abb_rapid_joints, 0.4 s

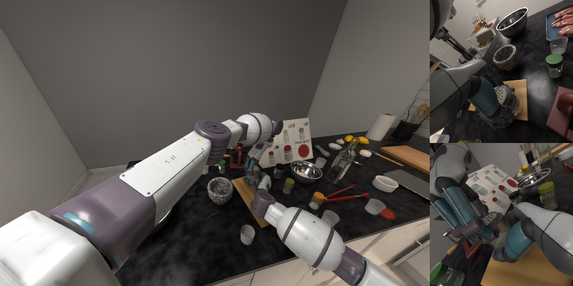R joints 57 27 -73 97 -15 -60 152, 786 58 955, 62 65 -45, 72 -69 0, 64, tips 22 17 153, 29 101 155, 6 103 155. L joints 97 2 -105 32 108 -115 -168, 787 61 1023, 0 0 -100, 95 -32 0, 61, tips 25 -16 153, 30 -97 155, 6 -99 155. Torso joints 551. Base. Camera 136 33 1554, 80 31 -51, 37 -93 0
T_ROB_R: MoveAbsJ [57.0,27.1,-73.2,97.3,-15.1,-60.4,151.9], vmax, fine, tool0;
T_ROB_R: g_MoveTo 64.4;
T_ROB_R: Set_thumb [22.0,17.0,153.0];
T_ROB_R: Set_index [29.5,100.8,154.6];
T_ROB_R: Set_middle [6.3,102.8,154.7];
T_ROB_L: MoveAbsJ [97.2,1.7,-104.9,32.4,108.3,-115.2,-167.9], vmax, fine, tool0;
T_ROB_L: g_MoveTo 61.3;
T_ROB_L: Set_thumb [25.0,-16.3,153.3];
T_ROB_L: Set_index [30.5,-96.9,154.6];
T_ROB_L: Set_middle [5.8,-99.0,154.7];
Set_torso [551.0];
Set_base [0.0,0.0,0.0];

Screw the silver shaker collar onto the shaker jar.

T_ROB_R: MoveAbsJ [57.0,26.9,-73.4,97.1,-15.4,-60.3,151.8], vmax, fine, tool0;
T_ROB_R: g_MoveTo 49.7;
T_ROB_R: Set_thumb [21.8,55.0,144.1];
T_ROB_R: Set_index [29.6,74.1,149.5];
T_ROB_R: Set_middle [6.6,86.2,151.4];
T_ROB_L: MoveAbsJ [97.2,1.8,-104.8,32.5,108.2,-115.2,-167.9], vmax, fine, tool0;
T_ROB_L: g_MoveTo 46.8;
T_ROB_L: Set_thumb [23.6,-52.9,145.3];
T_ROB_L: Set_index [29.6,-74.7,150.5];
T_ROB_L: Set_middle [6.8,-85.3,151.9];
Set_base [-0.1,-0.1,0.0];
